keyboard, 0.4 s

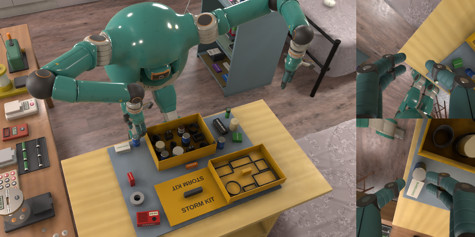R -143 1088 851, -7 99 8, 66 11 -74, 34, tips 0 -26 145, 12 25 147, -12 26 146. L 472 964 1021, 0 100 0, -47 0 -88, 32, tips 0 25 146, 12 -24 147, -12 -24 147. Base. Camera 1893, 2 76 64, 100 -3 0

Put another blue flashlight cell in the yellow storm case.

R> f8 s1
